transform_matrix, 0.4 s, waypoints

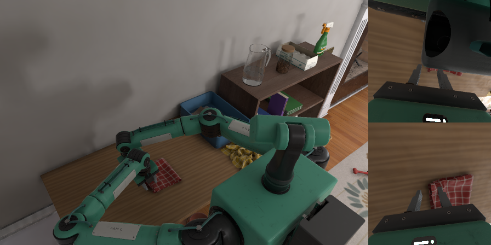R 654 126 52, 1 -20 -98, 0 -98 20, 42. L 540 122 53, 1 -23 -97, -1 -97 23, 42. Base. Camera -177 554 1158, 57 -49 -66, -62 -78 4
right matrix: 1.000 0.000 0.008 0.654 0.002 -0.980 -0.200 0.126 0.008 0.200 -0.980 0.052; gripper: 0.042
left matrix: 1.000 -0.006 0.005 0.540 -0.004 -0.973 -0.233 0.122 0.007 0.233 -0.973 0.053; gripper: 0.042
base: 0.000 0.000 0.000

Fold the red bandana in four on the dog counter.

right matrix: 1.000 0.003 0.007 0.652 0.003 -0.995 -0.103 0.112 0.007 0.103 -0.995 0.053
left matrix: 1.000 -0.006 0.003 0.539 -0.006 -0.994 -0.113 0.110 0.004 0.113 -0.994 0.052
